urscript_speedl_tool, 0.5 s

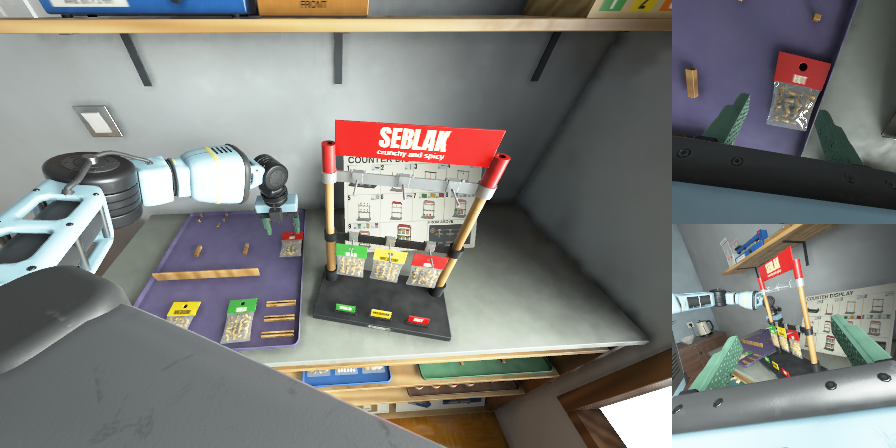R 458 291 94, -70 -18 69, 70 1 71, 101. L -162 508 537, 1 100 7, 100 -1 5, 75. Base. Head 21 42. Camera 584, 0 67 74, 100 0 0

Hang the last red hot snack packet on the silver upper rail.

speedl(in_tool([0.000, 0.000, 0.000, 0.00, 0.00, 0.00]), a=5) # right
rq_move(21) # right
speedl(in_tool([0.003, 0.000, 0.023, 0.02, -0.12, -0.01]), a=5) # left
rq_move(81) # left
set_base([0.000, 0.000, 0.000])
set_head([0.00, 0.00])
